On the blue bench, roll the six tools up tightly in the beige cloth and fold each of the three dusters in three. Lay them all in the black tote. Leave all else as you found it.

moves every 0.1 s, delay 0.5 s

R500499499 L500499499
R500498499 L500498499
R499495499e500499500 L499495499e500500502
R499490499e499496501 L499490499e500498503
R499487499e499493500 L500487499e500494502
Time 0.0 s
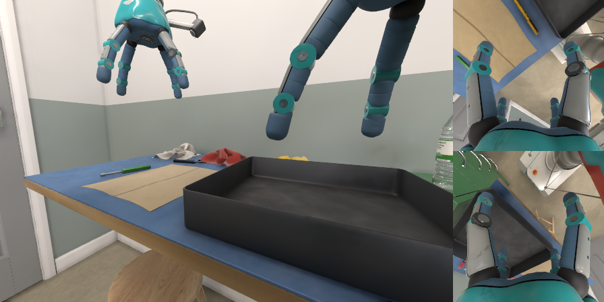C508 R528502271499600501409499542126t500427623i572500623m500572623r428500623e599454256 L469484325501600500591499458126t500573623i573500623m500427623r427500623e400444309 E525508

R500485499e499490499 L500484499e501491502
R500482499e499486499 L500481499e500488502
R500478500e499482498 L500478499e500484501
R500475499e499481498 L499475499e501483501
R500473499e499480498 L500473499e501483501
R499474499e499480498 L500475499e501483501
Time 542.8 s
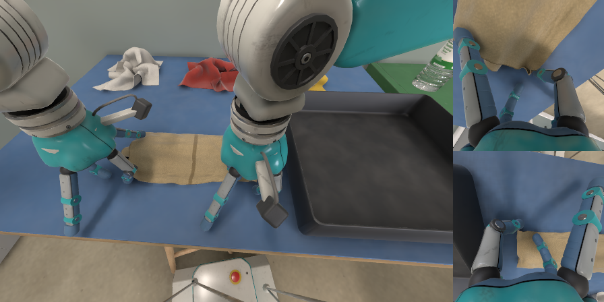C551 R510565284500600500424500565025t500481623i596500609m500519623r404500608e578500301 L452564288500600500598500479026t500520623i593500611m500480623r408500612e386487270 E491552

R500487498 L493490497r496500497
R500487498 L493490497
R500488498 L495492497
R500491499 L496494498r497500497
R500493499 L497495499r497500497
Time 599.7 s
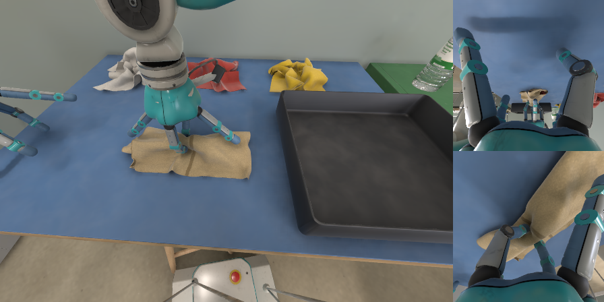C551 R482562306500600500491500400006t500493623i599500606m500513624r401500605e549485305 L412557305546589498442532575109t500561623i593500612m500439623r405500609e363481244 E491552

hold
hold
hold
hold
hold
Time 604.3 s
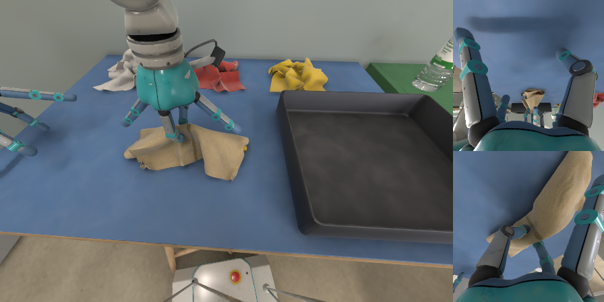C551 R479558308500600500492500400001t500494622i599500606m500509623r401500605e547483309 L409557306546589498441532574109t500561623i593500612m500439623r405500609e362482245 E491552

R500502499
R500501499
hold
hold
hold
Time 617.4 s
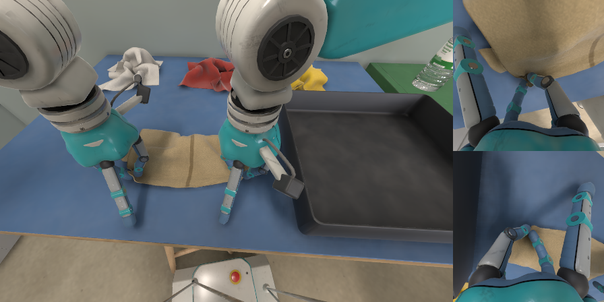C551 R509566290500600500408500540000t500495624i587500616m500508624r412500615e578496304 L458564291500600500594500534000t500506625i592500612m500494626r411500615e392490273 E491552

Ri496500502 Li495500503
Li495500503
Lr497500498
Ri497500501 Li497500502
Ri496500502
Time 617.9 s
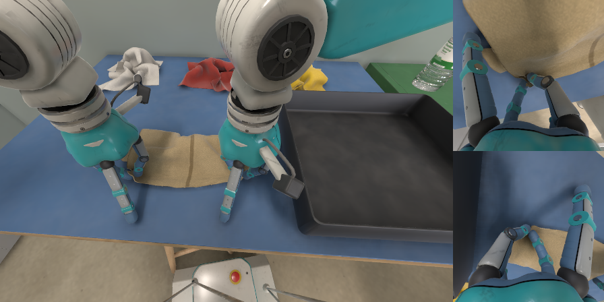C551 R509566290500600500408500540000t500495624i584500618m500508624r417500619e578496304 L458564291500600500594500534000t500506625i585500617m500494626r417500619e392490273 E491552

hold
Ri497500501 Li500500499
Li501500499
Li500500499
Li497500501
L500502499
R501498500 L500499500i497500502
R501495501 L500496501i498500501
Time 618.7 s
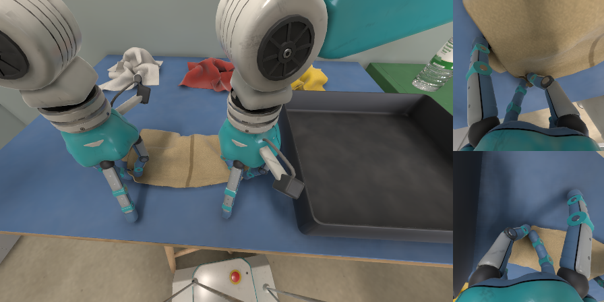C551 R509566290500600500408500540000t500495624i575500622m500508624r418500619e578496304 L458564291500600500594500534000t500506625i580500620m500494626r418500620e392490273 E491552

R501490501 L500492501
R501488501 L500488501
R501489500 L500489501
R501492500 L500493501
R500495500 L499496500
hold
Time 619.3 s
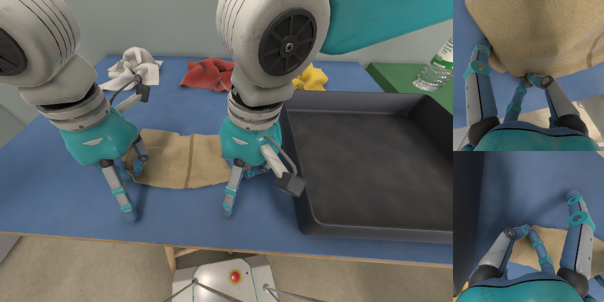C551 R507565293500600500408500539000t500496624i575500622m500508624r418500619e576495307 L456564293500600500594500535000t500506625i576500622m500494626r418500619e389490275 E491552

hold
hold
R501494502500502500500 L500494503501499500500
R501489505500503500500 L500489506501497500500
R501483508500504500500 L499483509500496500500
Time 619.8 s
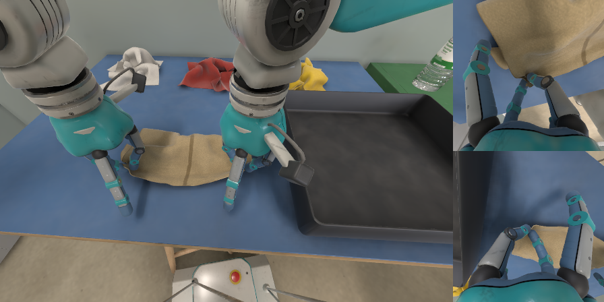C551 R507562294500600500408500539000t500496624i575500622m500508624r418500619e576494308 L455561293500600500594500535000t500506625i575500622m500494626r418500619e389488275 E491552

R501479511500505500500 L498479511499495500500
R501479514500506500500 L498478514500494500500
R501480515500506500500 L498480516500493500500
R502482517500508500500 L498483519500491500500
R501484520500509500500 L499485521500489501500
R500486521500509500500 L499486521500488501500
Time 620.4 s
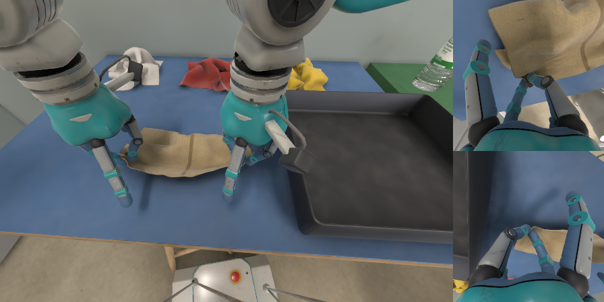C551 R510556294500600500410500545000t500496624i575500622m500508624r418500619e580489306 L457555295500600500593500538000t500506625i575500622m500494626r418500619e390483275 E491552

R501488521500509500500e501489503 L499487522501489500500
R501490522500510500500 L499490523501489500500e507492506
R500493523500510500500 L499493524500488500500
R500497524500510500500 L498497524500489500500
R500500524500511500500 L498500524500489500500
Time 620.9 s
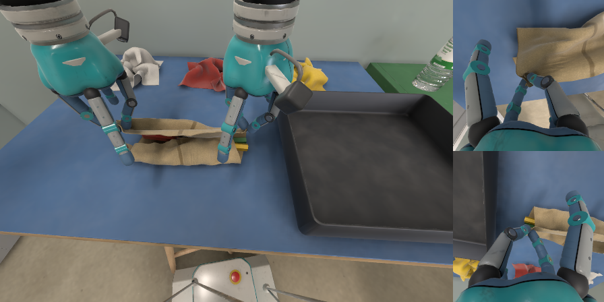C551 R511546304500600500418500557000t500496624i575500622m500508624r417500619e582484307 L457545305500600500585500553000t500506625i575500622m500494626r417500619e392478277 E491552

R500502523501512500500 L498503525501488500500
R500505522501511500500 L499505524501489500500
R500509522500511500500 L499508522500489500500
R500512521500511500500 L499511521500489501500
R500514519500510500500 L499514520501490501500
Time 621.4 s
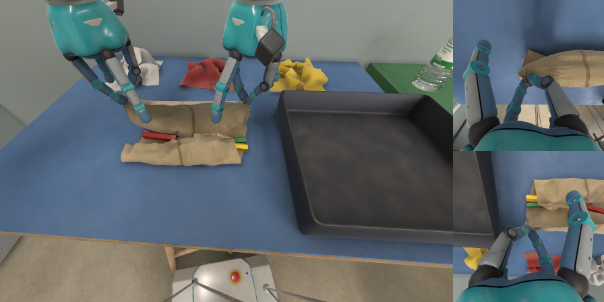C551 R511543319500600500432500573000t500496624i575500622m500508624r417500619e581481308 L456542320500600500570500572000t500506625i575500622m500494626r417500619e397477280 E491552

R501515517500509500500 L499515518501491500500
R500515514500508500500 L499515515501492500500
R500514512500507500500 L499514513501493500500
R501511509501506500500 L500511510500494500500
R501507506501504500500 L499507507500496500500
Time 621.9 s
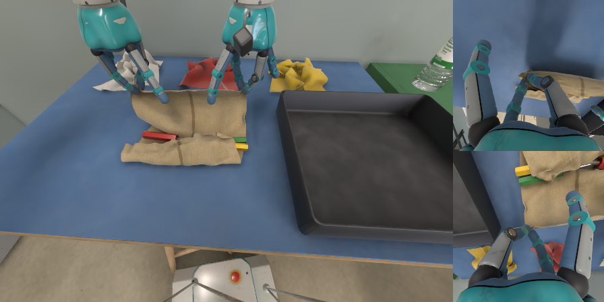C551 R511548330500600500447500585000t500495624i575500622m500508624r417500619e578484308 L455547331500600499554501584000t500506625i575500622m500494626r417500619e405480283 E491552

R501503503
R500500500500501500500 L500500500
hold
hold
R500500501 L499500502500499500500
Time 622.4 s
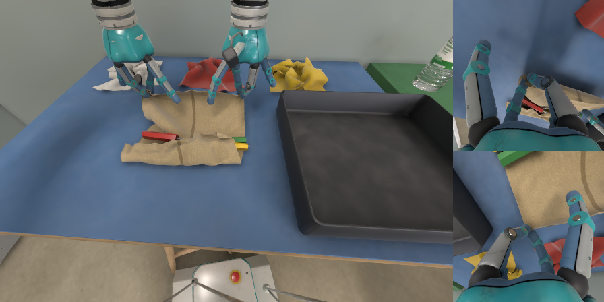C551 R508557340500600500459500591000t500495624i575500622m500508624r417500619e572488310 L452556341500600500541500591000t500506625i575500622m500494626r417500619e409485286 E491552

R500503502500501500500 L498502504500498500500
R501505503500502500500 L498504507500498500500
R501507504500503499500 L497505509500498501500
R501508505500503499500 L497506510501497501500
R501508505500502500500 L497507510
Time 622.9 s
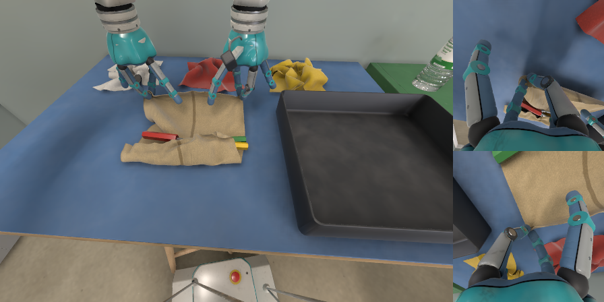C551 R508558341500600500459500591000t500495624i575500622m500508624r417500619e571489310 L452557342500600500540500592000t500506625i575500622m500494626r417500619e410485286 E491552

R501507504 L497507508500499500500
R502507503 L497507507
R502505502 L497505505
R502503501 L497503503
R501501500 L497501502
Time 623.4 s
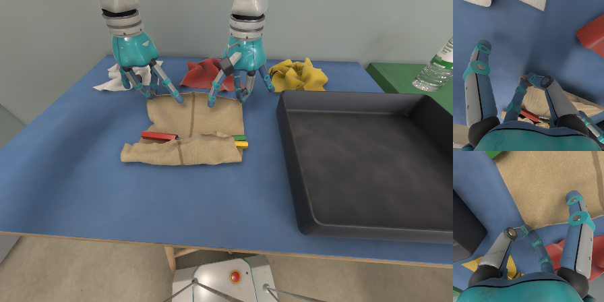C551 R508562343500600500463500593000t500495624i575500622m500508624r417500619e569491309 L451560346500600500536500593000t500506625i575500622m500494626r417500619e416487287 E491552

hold
R502499499
hold
Rt500516490m500478486r497500498 Lm500525483r498500498
Rt500509493i505500498m500486490r496500498 Lt500490493i505500497m500517488r496500497
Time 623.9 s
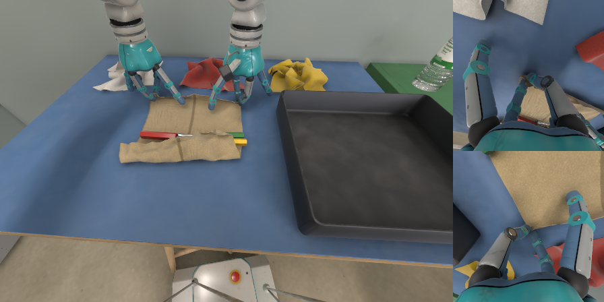C551 R508565345500600500463500593000t500496624i575500622m500508624r417500619e567492309 L450564349501600500536500593000t500506625i575500622m500494626r417500619e420489287 E491552

Rt500495498i511500494m500500497r491500493 Lt500503497i514500492m500500495r493500495
Rt500486499i515500491m500511499r493500495 Lt500513499i515500492m500488497r487500490
Rt500485501m500514502r489500491 Lt500514500i512500492m500486498
Rt500489501i510500493 Lt500512500i510500493m500485499
Ri507500495r496500496 Lt500505500m500493500r494500495
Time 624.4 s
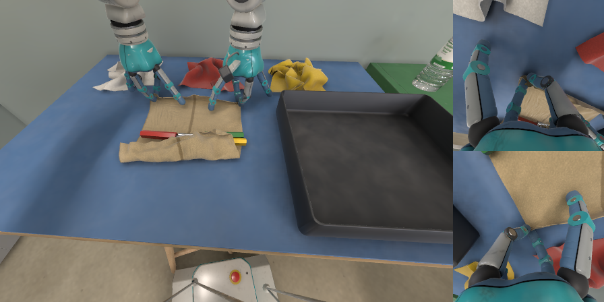C551 R508565345500600500463500593000t500495624i576500621m500508624r416500618e567492309 L450564349501600500536500593000t500506624i576500621m500494626r418500619e421489287 E491552

Ri505500496r497500497 Lt500501500i505500496r494500495
Ri503500497 Lm500500501r497500497
Lr498500498
hold
Lr497500497
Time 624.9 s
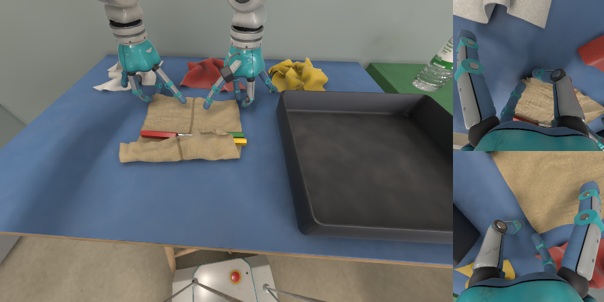C551 R509566345500600500463500593024t500481623i592500612m500518623r406500611e568492309 L450564350500600500536500593025t500520623i593500611m500481622r408500612e420489287 E491552

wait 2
R501493501 L498493500
R501486501 L497487501
R500478498500497500500 L495480497500503500500
R498474494500494500500 L494477491500507500500
R497474491501492500500e506485505 L493479487500509500500
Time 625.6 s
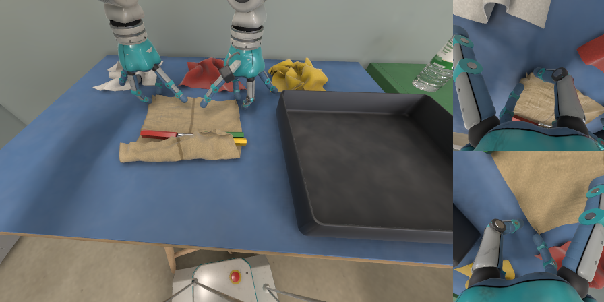C551 R508565345500600500463500593026t500480623i596500608m500519623r407500611e568492309 L450564350500600500536500593026t500520623i596500609m500480623r406500610e420489287 E491552

R497478487501490500500 L493484484500511500500
R498484486500488500500i500500501 L494489483500512500500
R498489486500486500500 L494493483499513500500
R498491485500485500500 L494494482499514500500
R498492483500485500500 L494494481500514500500
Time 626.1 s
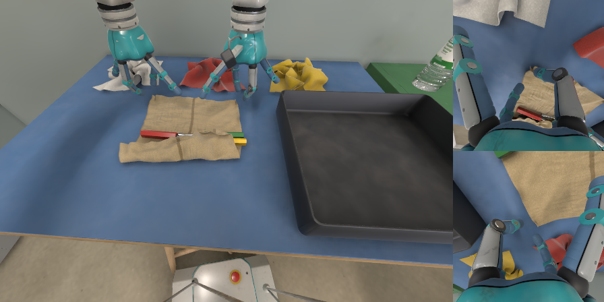C551 R508555343500600500456500590026t500480623i596500608m500519623r407500611e570487311 L447555347500600500544500590026t500520623i596500609m500480623r406500610e411484287 E491552

R498493483500487500500 L494495482500513500500
R499494485500488500500 L495495484500512500500
R499495488500491500500 L497496488500509500500
R499496491500494500500 L498497491500506500500
R500497495500496500500 L498497495499503500500
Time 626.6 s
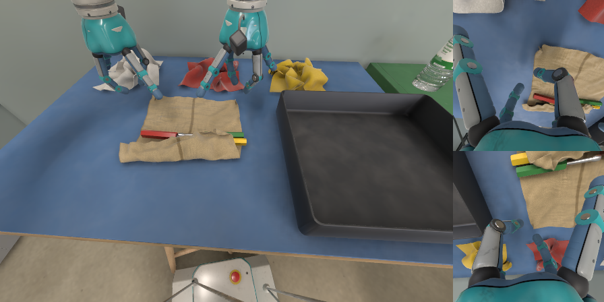C551 R506549336500600500436500577026t500480623i596500609m500519623r407500611e573484311 L444551339500600500563500577026t500520623i596500609m500480623r406500610e399481283 E491552

L499498498
hold
hold
R498500495500498500500 L501500494502503497500
R497502490500495500500 L501501488503505495500
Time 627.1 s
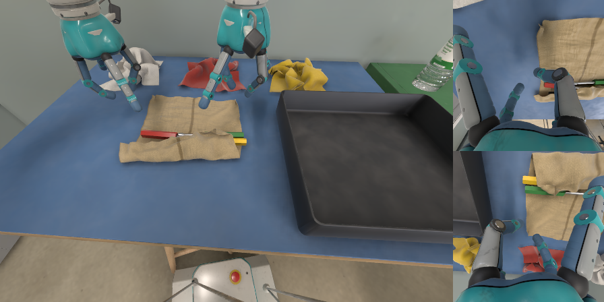C551 R506547330500600500424500565026t500480623i596500609m500519623r407500611e575483312 L442550332500600500576500565026t500520623i596500609m500480623r406500610e394480281 E491552

R495504485500491500500 L500503481504507492500
R495506483500488500500 L501505475506509489500
R495507481500487500500 L501505473506510489500
R494507480500487500500 L501505474506511489500
R494507480500488500500 L502505474506511488500
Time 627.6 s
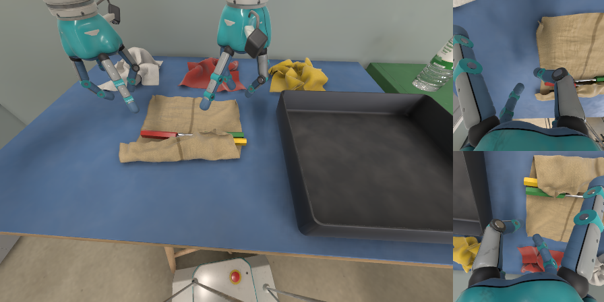C551 R505548328500600500422500562026t500480623i596500609m500519623r407500611e574483311 L442550330502600501578497563026t500520623i596500609m500480623r406500610e391480279 E491552

R495507481500488500500 L502505474506510488500
R495508484500489500500 L501505476506509490500
R496510488500492500500 L502507479505508491500
R498513491e497506498 L504512483503505494500
R499515495e497506498 L505516487
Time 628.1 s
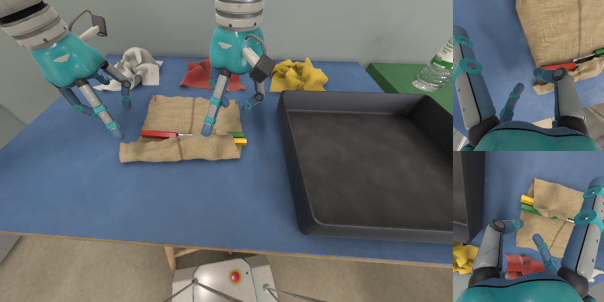C551 R505551316500600500410500544026t500480623i596500609m500519623r407500611e575485308 L446553316523597510586475545026t500520623i596500609m500480623r406500610e379484265 E491552

R500514498 L505515492
R500510499 L504512497
R500504499 L502506499
L501501499
hold
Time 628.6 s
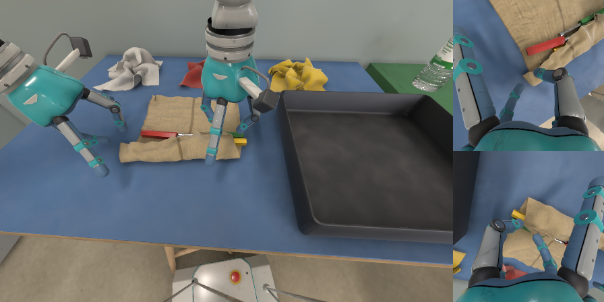C551 R503558310500600500405500531026t500480623i596500609m500519623r407500611e572489307 L447558305539591514586459530026t500520623i596500609m500480623r406500610e373488256 E491552

hold
R501499501 Lt500496500m500504500r498500498
R502499503 Lt500495500m500505500
R503499505 Lt500495500m500505500
R503499507 Lt500495500m500506500
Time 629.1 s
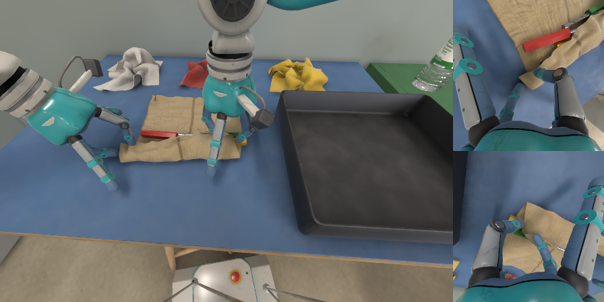C551 R503562309500600500405500531026t500480623i596500609m500519623r407500611e572490306 L449563304539591514586459531026t500520623i596500609m500480623r406500610e374491256 E491552

R504499507 L501498500t500495500m500505500
R504499507 Lt500495500m500506500
R504499507 L500498499t500495500m500506500
R504499507 Lt500495500m500506500
R504499507 L500497499t500495500m500506499
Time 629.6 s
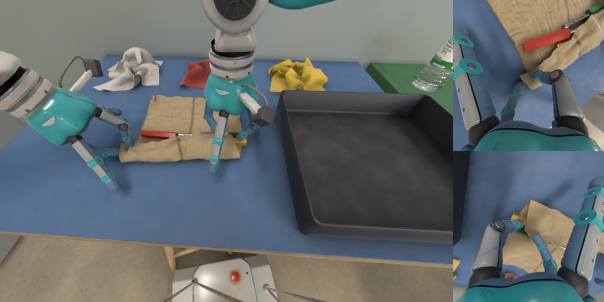C551 R504562312500600500405500531026t500480623i596500609m500519623r407500611e573490306 L449563304539591514586459531016t500514623i596500609m500485623r406500611e374491256 E491552

R504499506 L500497499t500495500m500507501
R503497505 Lt500494499m500508501
R502495504 Lt500493499m500509500
R502493503 L500498499t500493499
R502492502 Lt500492495i499500501m500515493r498500498
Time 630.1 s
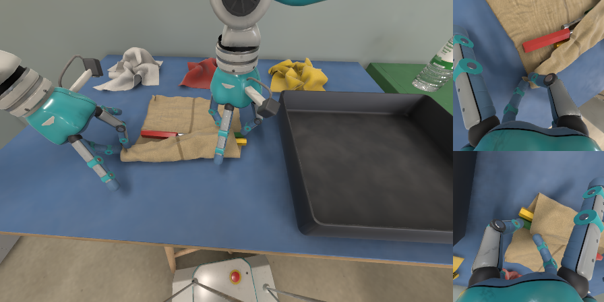C551 R507562316501600500405501531026t500480623i596500609m500519623r407500611e575489306 L449562304539591514586459531001t500507624i596500609m500493624r406500611e374491256 E491552

R501493501 L500498499t500486491i496500503m500525487r501500501
R501495500 L499498499t500482488i495500504m500531481r504500503
Li495500504r505500504
Li495500504r506500504
Li495500504r506500504
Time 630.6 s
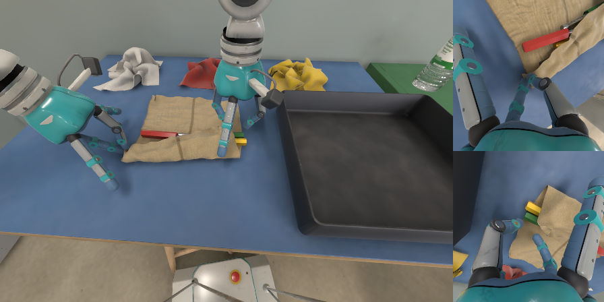C551 R508560318500600500405500531026t500480623i596500609m500519623r407500611e576488307 L449562304539591514586459531000t500505625i596500609m500493628r406500611e374490256 E491552

Li494500504r505500504
Li494500504r506500503
Li494500504m500529482r505500503
Li494500503r503500502
Lr504500502
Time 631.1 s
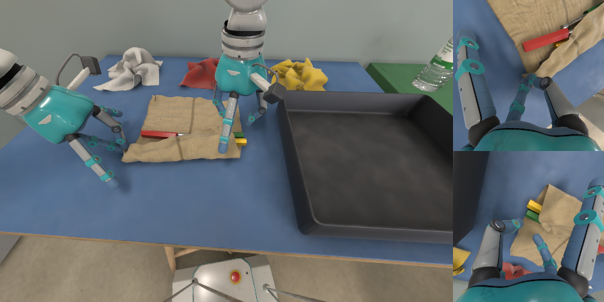C551 R508559319501600500405500531026t500480623i596500609m500519623r407500611e576487307 L449562304539591514586459531000t500505625i589500614m500495627r413500616e373490255 E491552

Li497500502r503500501
Li496500502r501500500
Lr502500501
Li499500500r503500501
Li499500500
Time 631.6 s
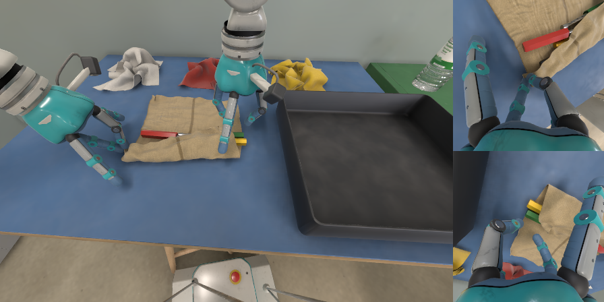C551 R508559319501600500405501531026t500480623i596500609m500519623r407500611e576487307 L449562304539591514586459531000t500505625i580500620m500495627r419500620e373490255 E491552

Li499500500
hold
hold
hold
hold
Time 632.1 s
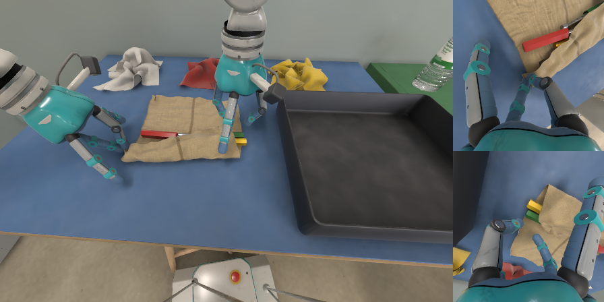C551 R508559319501600500405501531026t500480623i596500609m500519623r407500611e576487307 L449562304539591514586459531000t500505625i577500621m500496627r424500622e373490255 E491552

hold
hold
hold
hold
hold
hold
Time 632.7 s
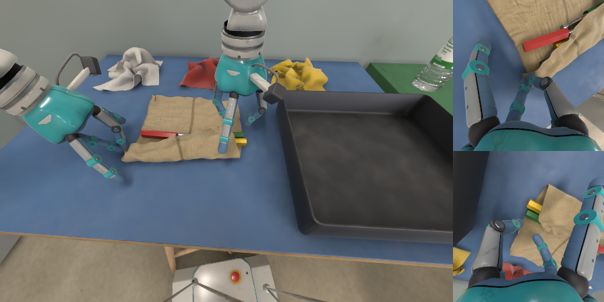C551 R508559319501600500405501531026t500480623i596500609m500519623r407500611e576487307 L449562304539591514586459531000t500505625i576500622m500496627r425500622e373490255 E491552

hold
hold
hold
hold
hold
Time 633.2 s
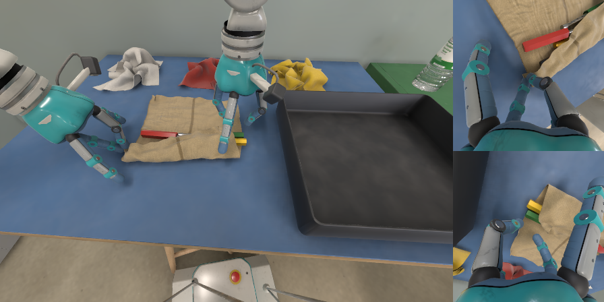C551 R508559319501600500405501531026t500480623i596500609m500519623r407500611e576487307 L449562304539591514586459531000t500505625i576500622m500496627r425500622e373490255 E491552

hold
hold
hold
R499499499500497503500
R498499499501494505500
R497499499501492507500
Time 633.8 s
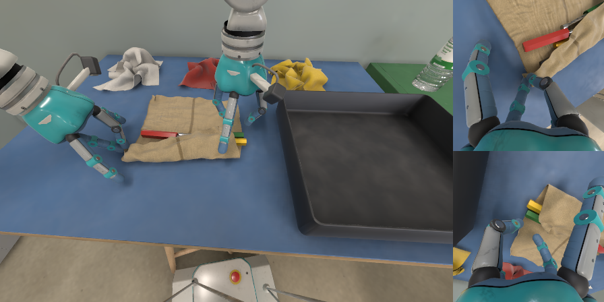C551 R508559319501600500405501531026t500480623i596500609m500519623r407500611e576487307 L449562304539591514586459531000t500505625i576500622m500496627r425500622e373490255 E491552

R495499499501489508500
R495500499501488509500
R495500499501488509500
R496500499501488509500
R496500498501488509500
R496500498501488510500
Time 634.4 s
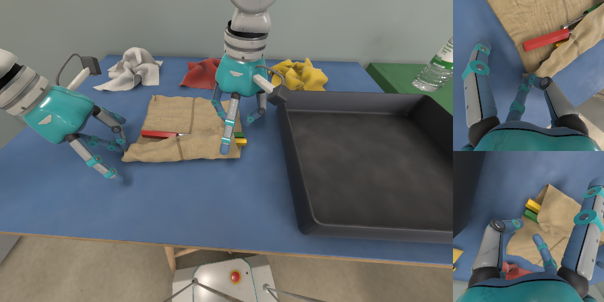C551 R506559318492600501403492521026t500480623i596500609m500519623r407500611e580488306 L449562304539591514586459531000t500505625i576500622m500496627r425500622e373490255 E491552

R496501499500488509500
R496503499499488508500
R496505498499488508500e504504498
R496504498499489508500
R498503499499490506500
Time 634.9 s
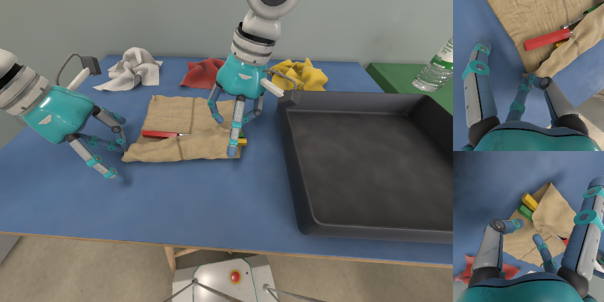C551 R503560318476597499403476498026t500480623i596500609m500519623r407500611e585491304 L449562304539591514586459531000t500505625i576500622m500496627r425500622e373490255 E491552

R497503498499494504500
R496504498
R497502498
R499500499
hold
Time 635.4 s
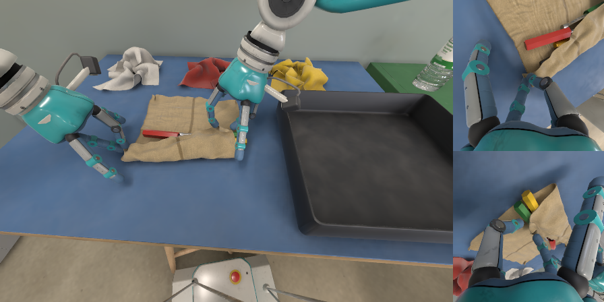C551 R501562317462592490411461477026t500480623i596500609m500519623r407500611e587493303 L449562304539591514586459531000t500505625i576500622m500496627r425500622e373490255 E491552

hold
Rt500505500m500495500
hold
Rt500505500m500494500
Rt500505500m500494500
